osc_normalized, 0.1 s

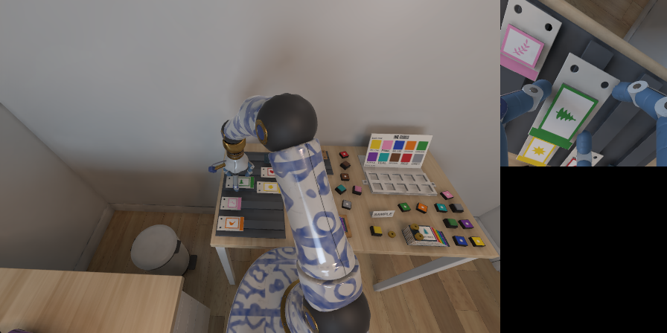R 501 214 57, 1 -1 -100, 100 -1 1, 68, tips 0 -45 147, 35 21 146, -35 21 146. Base. Camera 16 153 743, 62 1 -78, 2 -100 0

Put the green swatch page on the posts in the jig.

[-0.060, -0.121, 0.029, 0.000, 0.000, 0.000, 0.25, 0.000, 0.000, 0.000, 0.000, 0.000, 0.000, 0.000, 0.000, 0.000, 0.000, 0.000, 0.000]
